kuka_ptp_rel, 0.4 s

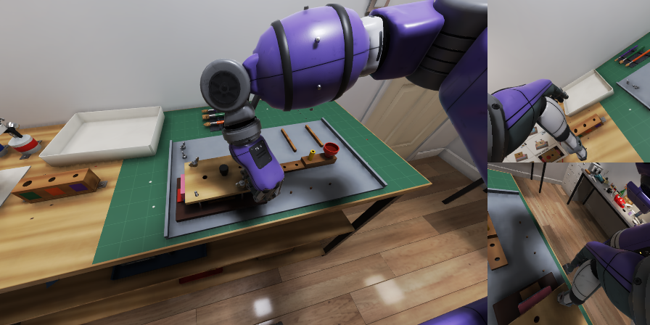R joints 135 31 -107 113 117 -93 -133, 385 -101 96, 18 11 -98, -85 -49 -21, 31, tips 14 14 125, 15 77 126, 6 43 74, -10 40 66. L joints 142 75 -74 106 87 -93 30, 477 353 328, 0 0 -100, -100 0 0, 96, tips 15 12 123, 21 -106 124, 4 -106 125, -13 -107 122. Torso joints 384. Base. Head -14 48. Camera 177 -19 422, 65 -16 -74, -24 -97 0

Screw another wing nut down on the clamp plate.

R: PTP_REL {A1 0.00, A2 -0.24, A3 0.30, A4 4.40, A5 0.46, A6 1.89, A7 4.21}
R: GRIP(26.8)
R: SET_thumb({thumb_x 0.1, thumb_y 2.4, thumb_z -0.8})
L: PTP_REL {A1 -0.25, A2 0.17, A3 -0.13, A4 0.12, A5 -0.05, A6 0.28, A7 -0.03}
SET_torso({t1 1.5})
